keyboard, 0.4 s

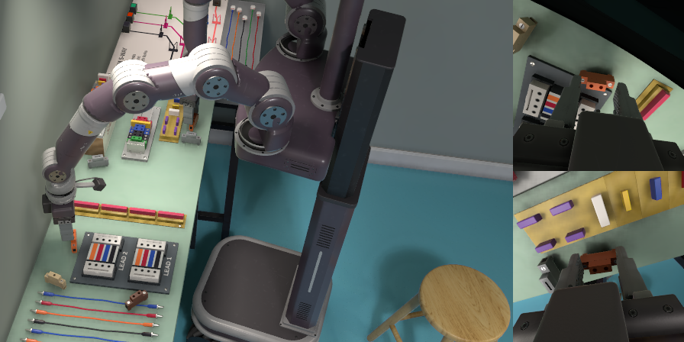R -54 1334 1498, 0 100 0, 23 0 97, 45. L -327 1305 1012, 0 100 0, -22 0 98, 45. Base. Camera 1378, 8 72 69, 99 -11 0

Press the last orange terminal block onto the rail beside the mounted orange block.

R> x37
